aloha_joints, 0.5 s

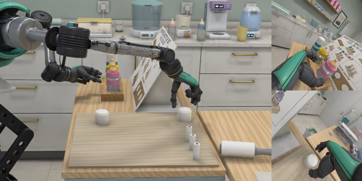R joints 104 78 -115 74 91 -40 7, 540 -559 77, 1 0 -100, 99 -17 1, 70, tips 15 4 124, 24 89 126, 7 90 125, -10 40 66, -21 39 59. L joints 84 -12 -116 98 -164 111 20, 419 -158 88, 80 -48 -36, -52 -85 0, 66, tips 15 -6 124, 24 -87 126, 7 -88 125, -10 -40 66, -22 -39 59. Torso joints 314. Base. Camera -542 -1703 642, 57 76 -32, 80 -59 2
[1.469, -0.207, -2.032, 1.702, -2.855, 1.936, 0.343, 0.69, 0.015, -0.006, 0.124, 0.024, -0.087, 0.126, 0.007, -0.088, 0.125, -0.010, -0.040, 0.066, -0.022, -0.039, 0.059, 1.823, 1.356, -2.003, 1.295, 1.597, -0.701, 0.130, 0.73, 0.015, 0.004, 0.124, 0.024, 0.089, 0.126, 0.007, 0.090, 0.125, -0.010, 0.040, 0.066, -0.021, 0.039, 0.059, 0.314, 0.000, 0.000, 0.000]

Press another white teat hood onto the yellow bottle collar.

[1.471, -0.207, -2.030, 1.704, -2.854, 1.937, 0.342, 0.69, 0.015, -0.006, 0.124, 0.024, -0.087, 0.126, 0.007, -0.088, 0.125, -0.010, -0.040, 0.065, -0.021, -0.039, 0.059, 1.813, 1.314, -2.094, 1.249, 1.660, -0.610, 0.108, 0.48, 0.016, 0.019, 0.124, 0.024, 0.077, 0.126, 0.006, 0.076, 0.125, -0.010, 0.040, 0.065, -0.021, 0.039, 0.058, 0.313, 0.000, 0.000, 0.000]
